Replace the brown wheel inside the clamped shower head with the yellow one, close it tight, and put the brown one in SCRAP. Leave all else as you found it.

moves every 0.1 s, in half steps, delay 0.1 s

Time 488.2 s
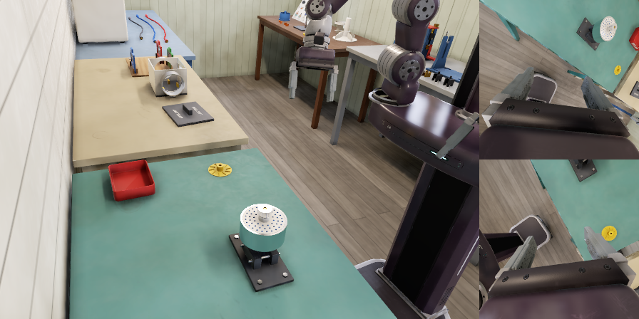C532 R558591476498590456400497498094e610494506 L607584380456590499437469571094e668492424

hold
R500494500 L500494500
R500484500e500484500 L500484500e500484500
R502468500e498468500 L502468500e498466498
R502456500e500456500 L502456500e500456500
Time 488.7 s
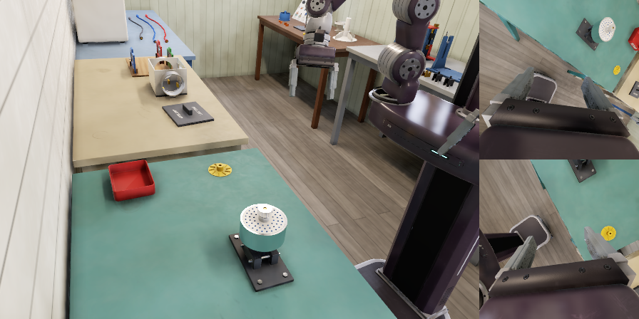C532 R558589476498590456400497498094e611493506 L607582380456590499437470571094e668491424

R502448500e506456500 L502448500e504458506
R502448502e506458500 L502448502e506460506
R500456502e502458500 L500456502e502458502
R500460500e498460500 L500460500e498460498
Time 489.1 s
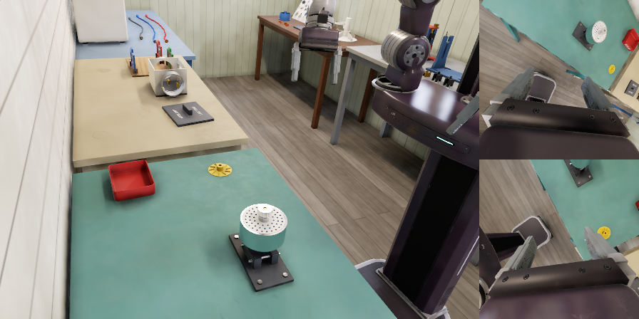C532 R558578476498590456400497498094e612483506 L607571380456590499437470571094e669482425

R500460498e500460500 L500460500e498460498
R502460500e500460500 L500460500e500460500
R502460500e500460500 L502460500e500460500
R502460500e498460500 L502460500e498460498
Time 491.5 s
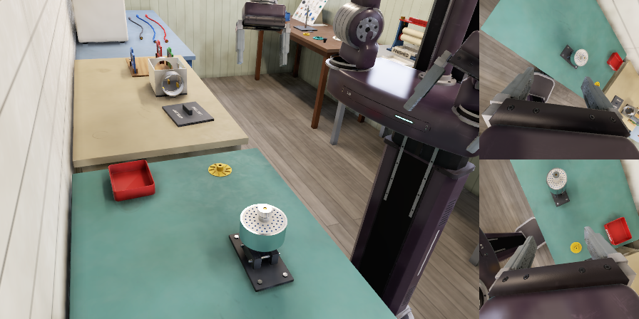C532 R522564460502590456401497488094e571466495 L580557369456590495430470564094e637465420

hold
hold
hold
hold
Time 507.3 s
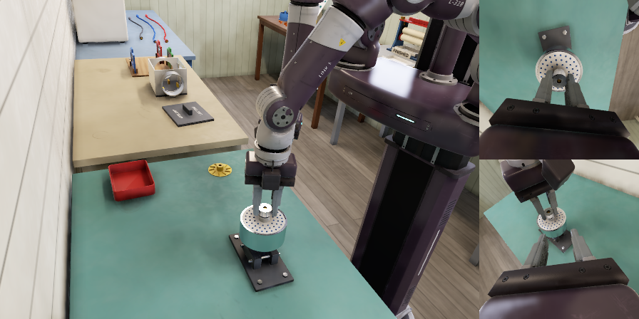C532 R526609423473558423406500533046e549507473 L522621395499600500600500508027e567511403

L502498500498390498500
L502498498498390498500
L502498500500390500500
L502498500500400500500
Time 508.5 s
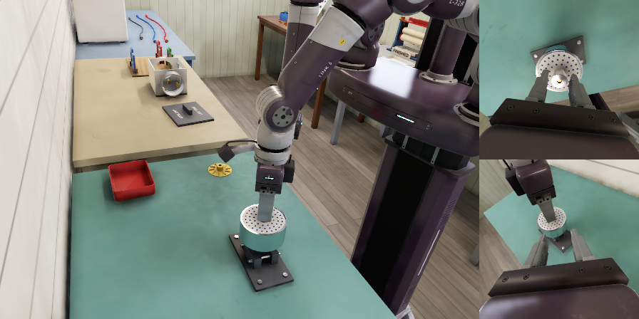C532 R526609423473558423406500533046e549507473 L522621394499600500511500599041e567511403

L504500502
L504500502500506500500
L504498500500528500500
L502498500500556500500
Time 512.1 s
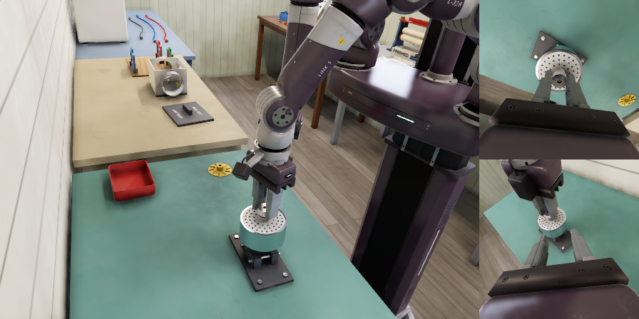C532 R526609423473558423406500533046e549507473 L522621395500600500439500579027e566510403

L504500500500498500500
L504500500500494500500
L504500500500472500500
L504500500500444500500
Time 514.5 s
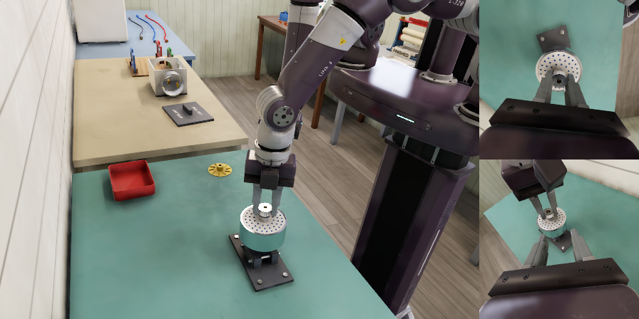C532 R526609423473558423406500533046e549507473 L522621395499600500600501499027e567510403

L504498498500392498500
L504498498498390500500
L504498498498390498500
L504498498500394498500
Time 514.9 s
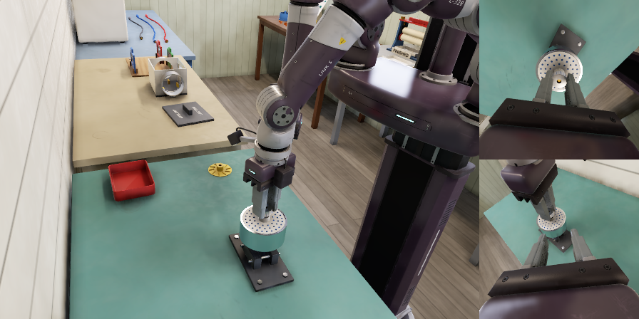C532 R526609423473558423406500533046e549507473 L522621395499600500575500566027e567510403

L504498498500408500500
L504498498498430500500
L504498498500460498500
hold
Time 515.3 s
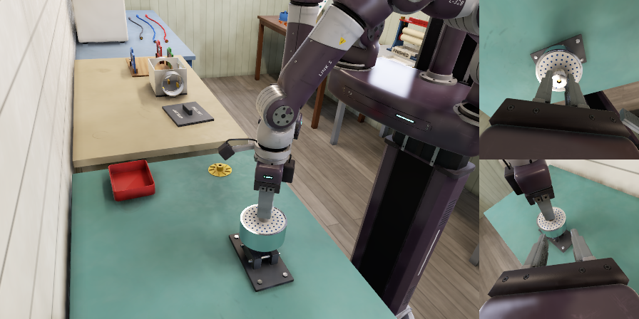C532 R526609423473558423406500533046e549507473 L522621395499600500514500599027e567510403

hold
L504500498500502500514
hold
L502498500
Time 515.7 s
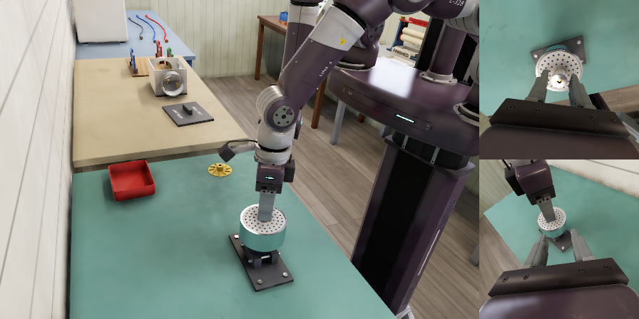C532 R526609423473558423406500533046e549507473 L522621394499600500511500599041e567510403

hold
L502498502500504500500
L502498500500528500500
L502498500500556500500
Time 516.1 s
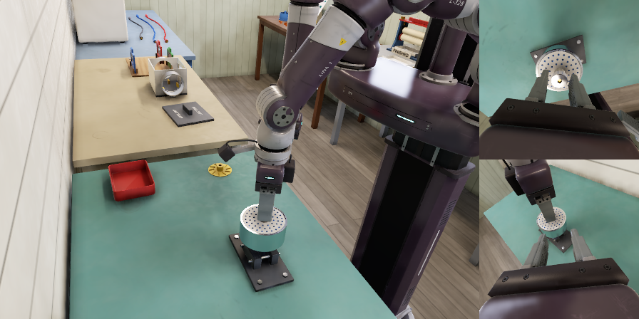C532 R526609423473558423406500533046e549507473 L522621395500600500515500599041e567511403

L502498500500582500500
L502498500500600500500
L502498500500608500500
L502498500500610500500
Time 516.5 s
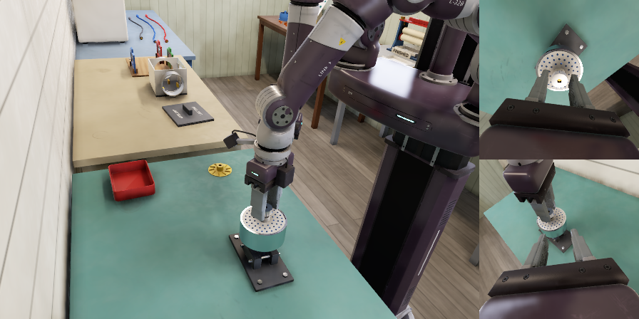C532 R526609423473558423406500533046e550507473 L522621394500600500572500569041e567511403

L502498500502610500500
L502498500502610500500
L502500500500610500500
L502498500500610500500
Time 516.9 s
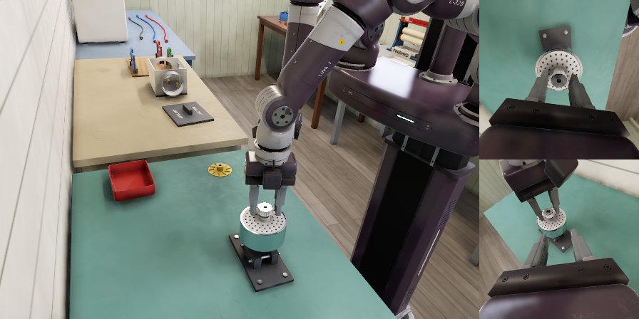C532 R526609423473558423406500533046e550507473 L522621394500600500600500493041e567511403

L502498500502610500500
L502498500502608500500
L504498500500608500500
L502498500500610500500
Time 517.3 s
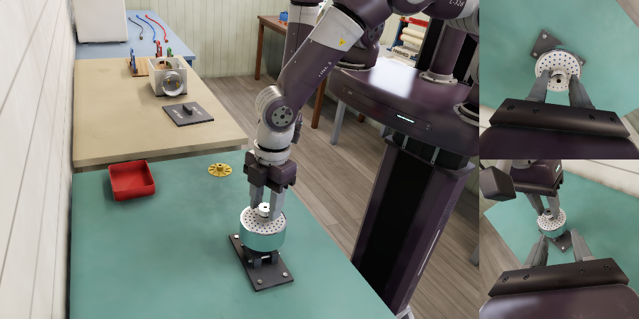C532 R526609423473558423406500533046e550507473 L522621394500600500562500422041e567511403

L502498502502610500500
L502498500502610500500
L502500500500610500500
L502500500500610502500
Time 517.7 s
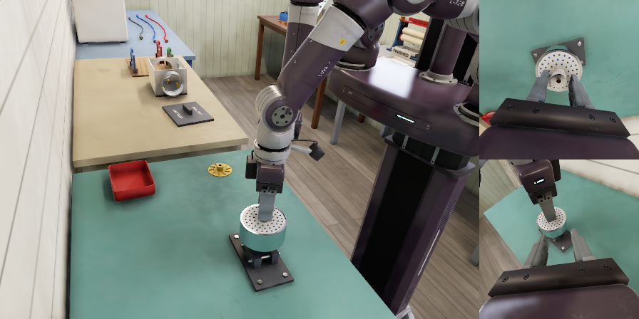C532 R526609423473558423406500533046e550507473 L522621394500600500483500401041e567511403

L504498500500610500500
L504498500500610500500
L502498500500610500500
L502498500502610500500
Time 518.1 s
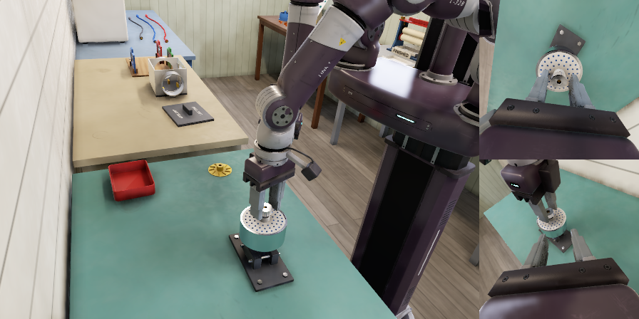C532 R526609423473558423406500533046e550507473 L522621394500600500416500446041e567511403

L502498500502610500500
L502498500500610502500
L502498500500610502500
L502498500500606500500
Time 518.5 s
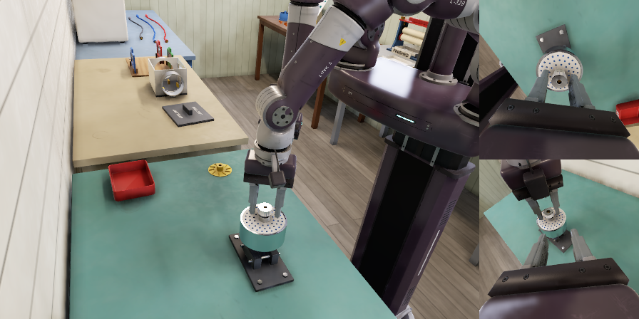C532 R526609423473558423406500533046e549507473 L522621394500600500404500526041e567511403

L502498500500590500500
L502498500500570500500
L502498500500540500500
hold
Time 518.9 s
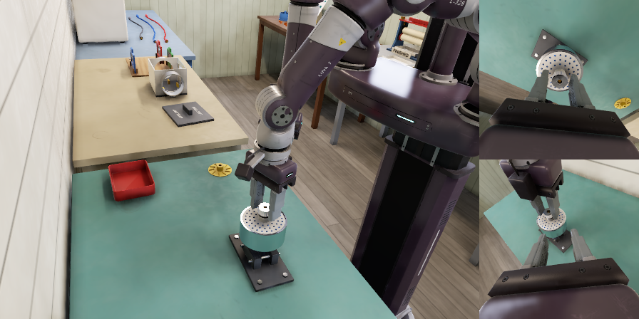C532 R526609423473558423406500533046e550507473 L522621394500600500436500577041e567511403

hold
L502498500500500500460
hold
hold
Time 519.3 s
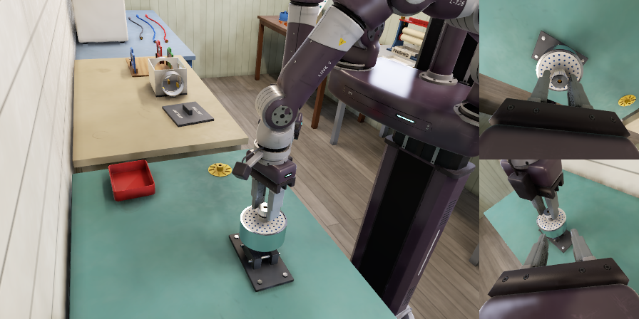C532 R526609423473558423406500533046e550507473 L522621395500600500438500579027e567511403

hold
L502498500500494500500
L502498500500472500500
L502498498500444500500
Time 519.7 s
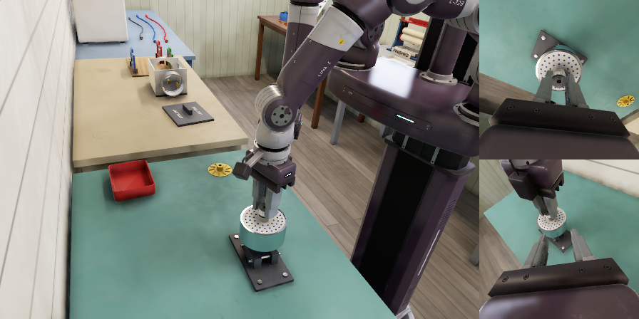C532 R526609423473558423406500533046e549507473 L522621395500600500435500576027e567511404

L502498498500418500500
L502498498500400500500
L502498498498392500500
L502498498498390500500
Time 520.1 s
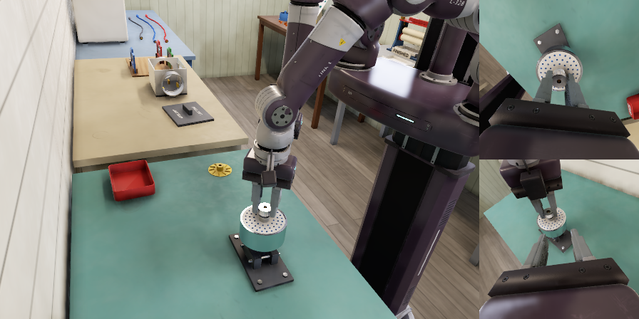C532 R526609423473558423406500533046e549507473 L522621395500600500402500521027e567511403

L502498498498390500500
L502498498498390500500
L502498498498390500500
L502498498498390500500
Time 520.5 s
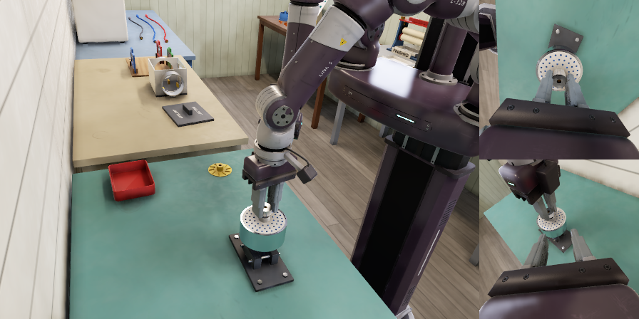C532 R526609423473558423406500533046e549507473 L522621395500600500419500441027e567511403

L502498498498390500500
L502498498498390498500
L502498498498390498500
L502498498498390500500
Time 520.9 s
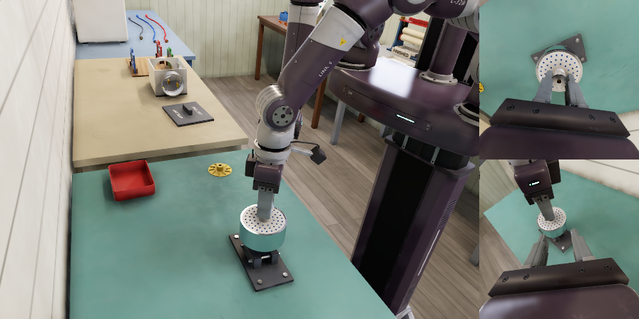C532 R526609423473558423406500533046e549507473 L522621395500600500489500401027e567511403

L502498498500390500500
L502498498500390500500
L502498498498390500500
L502498498498390500500
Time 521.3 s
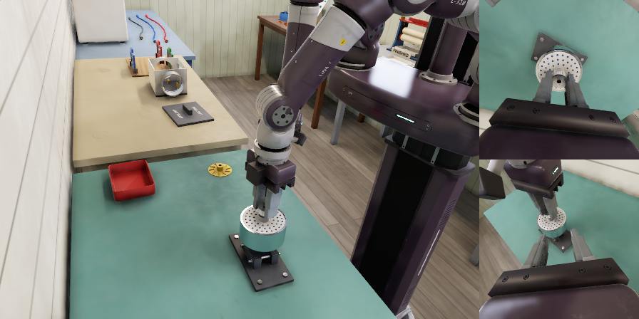C532 R526609423473558423406500533046e549507473 L522621395500600501566501425027e567511403

L502498498498390500500
L502498498498390498500
L502498498498390498500
L502498498498392498500
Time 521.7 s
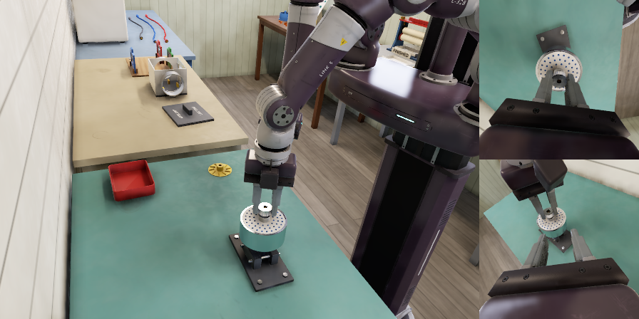C532 R526609423473558423406500533046e549507473 L522621395500600501600500499027e567511403

L502498498498392498500
L502498498498390498500
L502498498498390500500
L502498498498394500500
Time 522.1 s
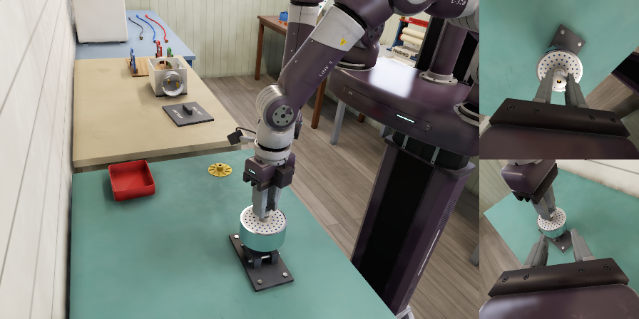C532 R526609423473558423406500533046e549507473 L522621395500600500568500573027e567511403

L502498498500408498500
L502498498500430500500
L502498498498460500500
hold
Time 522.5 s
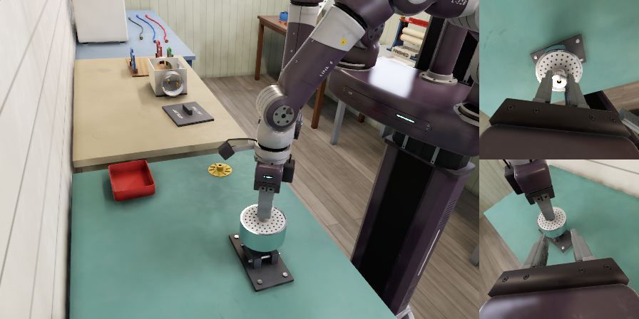C532 R526609423473558423406500533046e549507473 L522621395499600500514500599027e567511403

hold
hold
L502498498500502500514
hold
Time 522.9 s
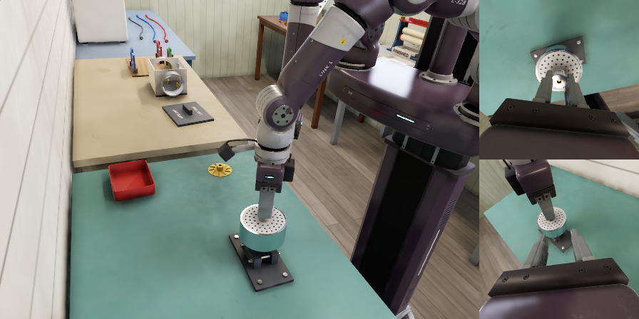C532 R526609423473558423406500533046e549507473 L522621395500600500511500599029e567511403

hold
hold
L504498502500514500500
L504498502500542500500
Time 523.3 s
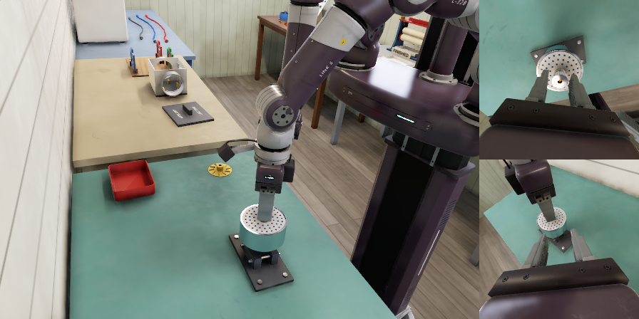C532 R526609423473558423406500533046e549507473 L522621394500600500513500599041e567511403

L502498500500570500500
L502498500500592500500
L502500500500604500500
L502498500500610500500
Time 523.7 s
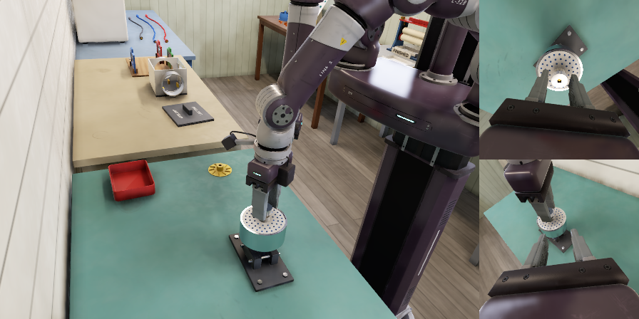C532 R526609423473558423406500533046e549507473 L522621394500600500564500576041e567511403

L502498500502612500500
L502498500502610500500
L502498500500610500500
L502498500500608502500
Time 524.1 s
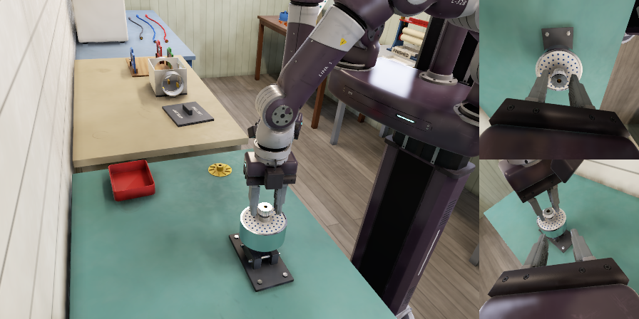C532 R526609423473558423406500533046e550507473 L522621394500600500600500503041e567511403

L502498500502610500500
L504498500500610500500
L502500500500610500500
L502500500500610500500
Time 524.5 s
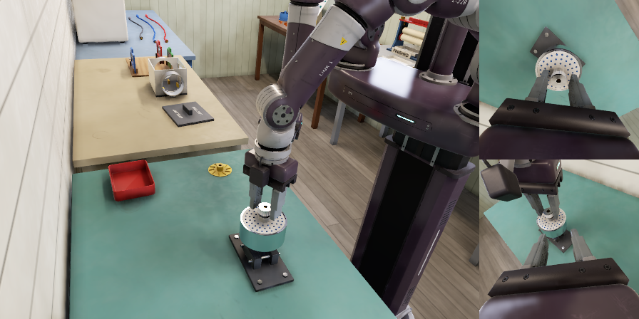C532 R526609423473558423406500533046e550507473 L522621394500600500577500436041e568511403

L502498500502610500500
L502498500502610500500
L502498500500608500500
L504498500500608500500
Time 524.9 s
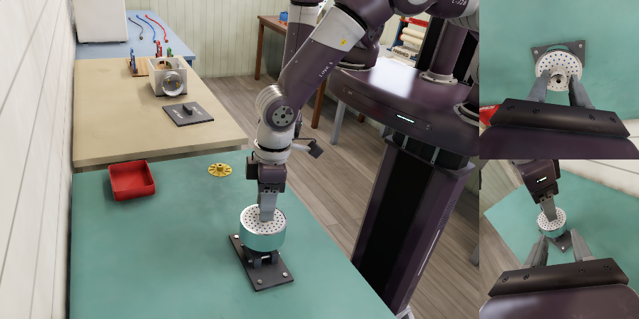C532 R526609423473558423406500533046e549507473 L522621394500600501494501400041e567511403

L502498500500610500500
L502498500500610500500
L502498502500610502500
L502498500500610502500
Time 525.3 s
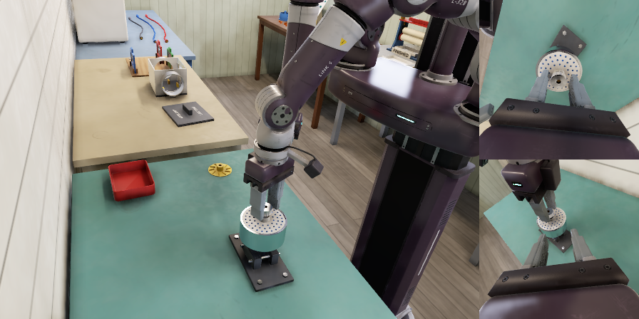C532 R526609423473558423406500533046e550507473 L522621394500600500422500438041e567511403

L502498500500608500500
L502498500500608500500
L502498500502610500500
L502498500502612500500
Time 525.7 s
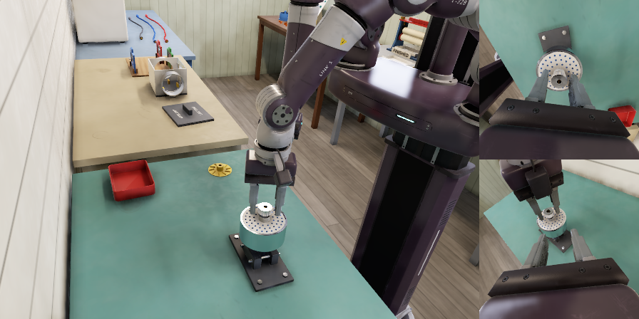C532 R526609423473558423406500533046e550507473 L522621395500600500401500515041e568511404

L502498500500600500500
L502500500500582500500
L502498500500554502500
L502498500500524502500
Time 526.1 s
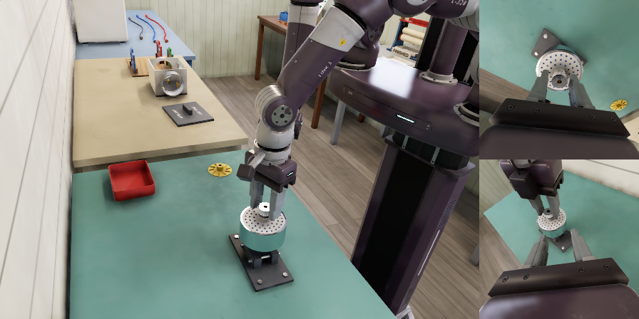C532 R526609423473558423406500533046e549507473 L522621394500600500434500575041e567511403

hold
hold
L502498500500500500460
hold
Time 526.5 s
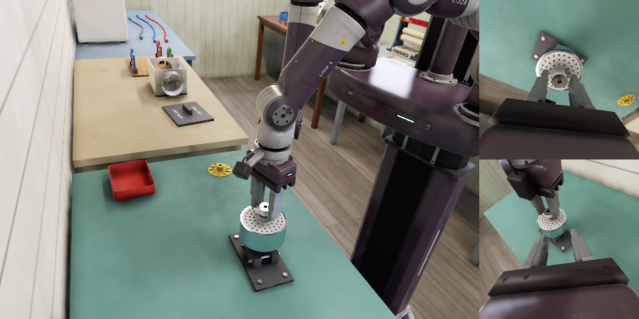C532 R526609423473558423406500533046e550507473 L522621394500600500438500578041e568511403

hold
hold
L502498500500484500500
L502498500500458500500
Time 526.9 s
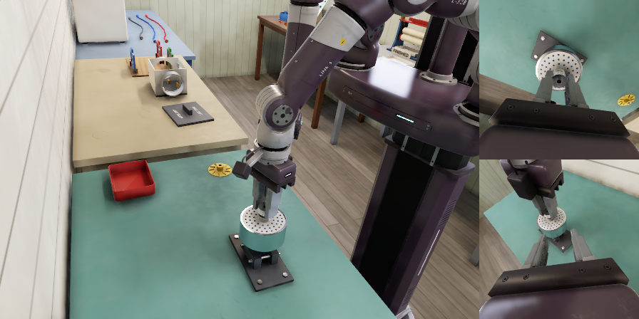C532 R526609423473558423406500533046e549507473 L522621395500600500437500578027e568511404

L502498500500430500500
L504498498500406500500
L502498498500396500500
L502498500500392500500
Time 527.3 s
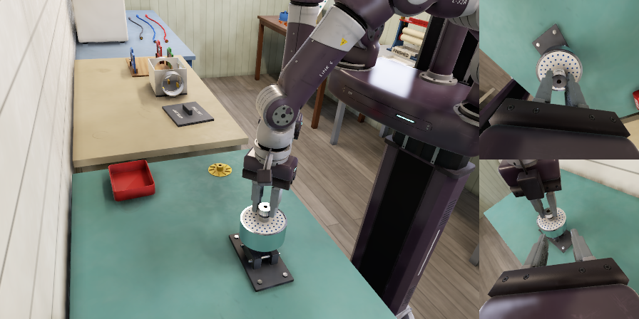C532 R526609423473558423406500533046e550507473 L522621395500600500405500530027e568511403

L502498500498390500500
L502498500500390498500
L502498500500390500500
L502498498498390500500
